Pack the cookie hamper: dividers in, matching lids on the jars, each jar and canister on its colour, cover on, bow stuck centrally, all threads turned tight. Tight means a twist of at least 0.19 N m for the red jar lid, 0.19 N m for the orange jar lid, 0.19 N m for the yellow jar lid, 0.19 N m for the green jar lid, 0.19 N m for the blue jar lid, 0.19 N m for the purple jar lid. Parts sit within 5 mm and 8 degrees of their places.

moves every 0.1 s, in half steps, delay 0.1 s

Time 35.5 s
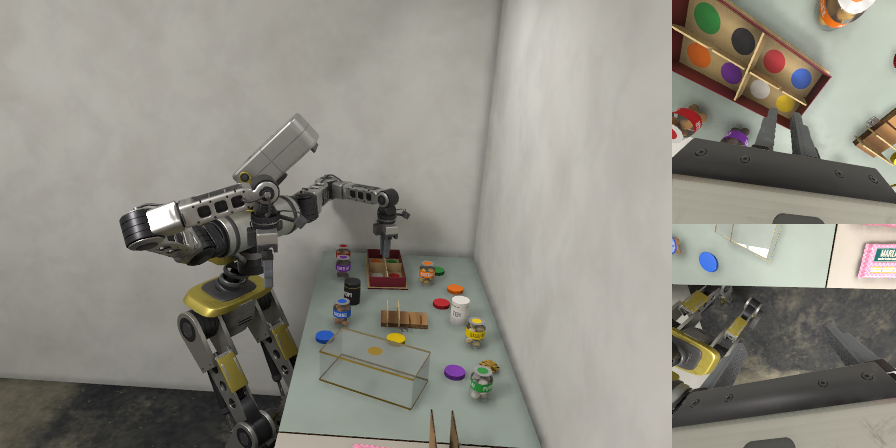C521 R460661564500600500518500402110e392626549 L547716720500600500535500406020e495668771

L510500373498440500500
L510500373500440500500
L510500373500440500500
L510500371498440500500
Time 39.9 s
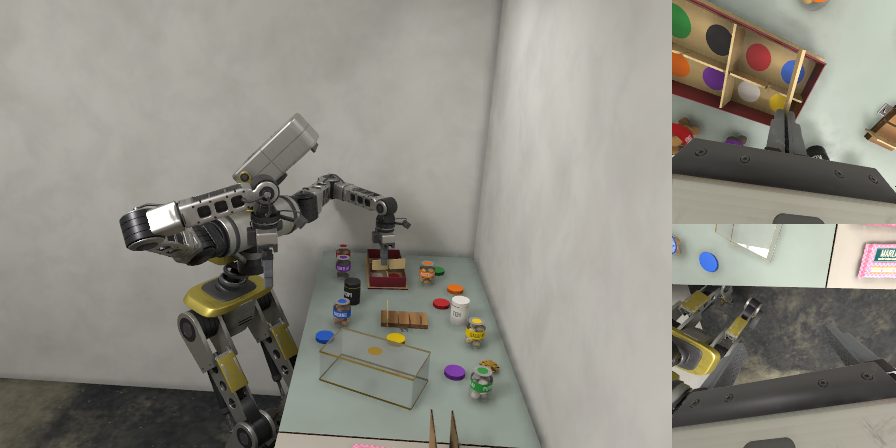C521 R460661564500600500518500402110e392626549 L545723722500600499511499401002e492667771

L499500520500512500500
hold
hold
L500500498
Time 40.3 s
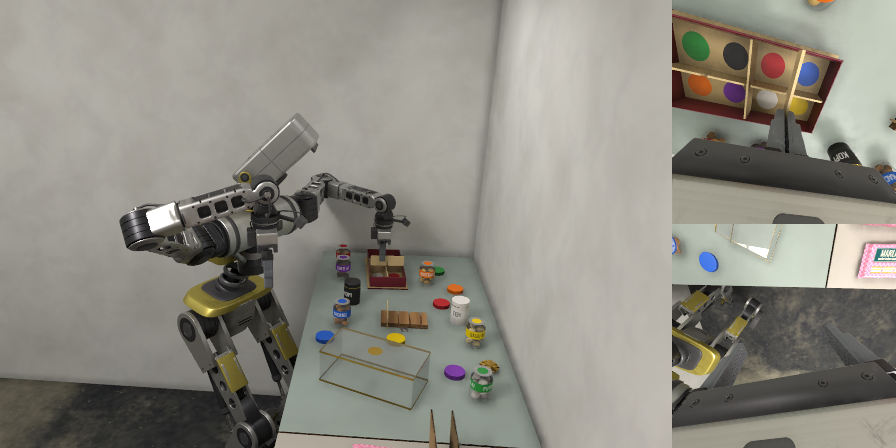C521 R460661564500600500518500402110e392626549 L545723728500600500499500400002e488666772

hold
hold
hold
L500500498
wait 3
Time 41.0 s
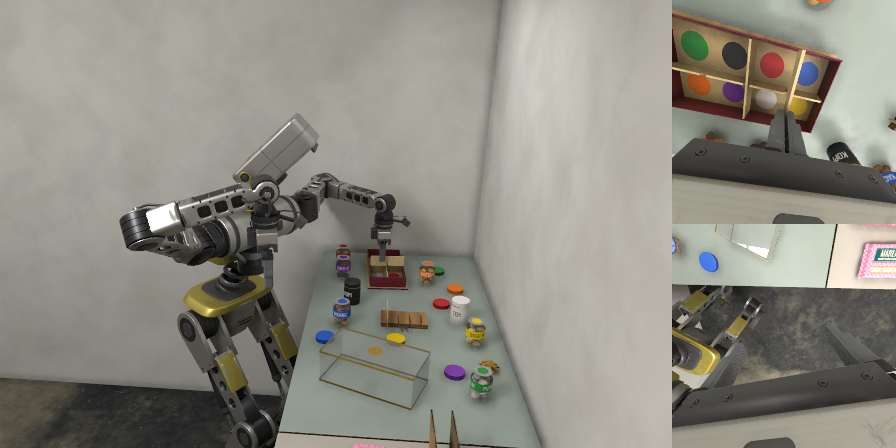C521 R460661564500600500518500402110e392626549 L545723728500600500499500400002e488666772

L500512500
L500524500
L500530502
L500532502e504504498
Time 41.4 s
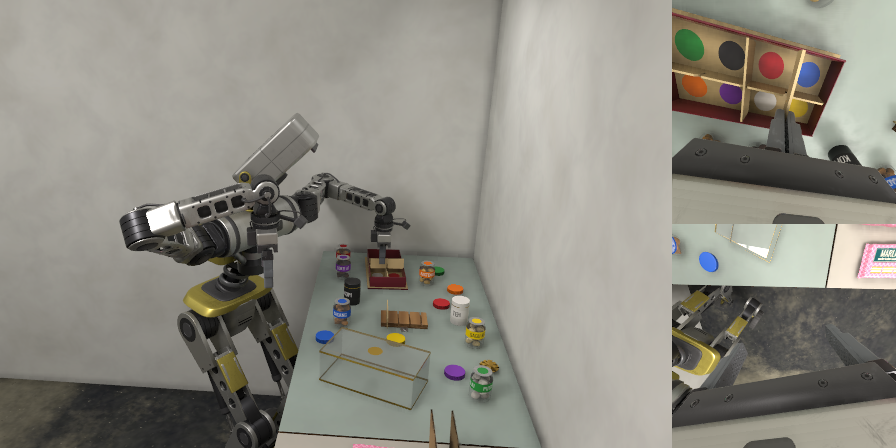C521 R460661564500600500518500402110e392626549 L545726728500600500499500400002e488666772

L500532500500502500500e502506500
L500530500e506502498
L498530500e506500498
L500528500e504498500
